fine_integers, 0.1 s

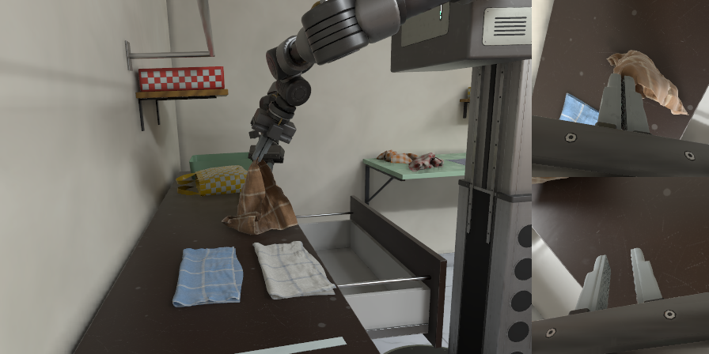R 516 -274 901, 25 44 -86, 87 -50 0, 24. L 543 -102 1011, 44 -28 -85, -90 -13 -42, 2. Base. Camera 641 912 1162, -11 -97 -20, -99 12 -4
51647,-27413,90068,-24220,-14061,-6549,2390,54313,-10172,101128,-21349,20055,-8160,197,0,0,0

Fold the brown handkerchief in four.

51632,-27404,90068,-24223,-14061,-6548,2390,54044,-9951,105736,-20224,19993,-8942,294,-1,0,0
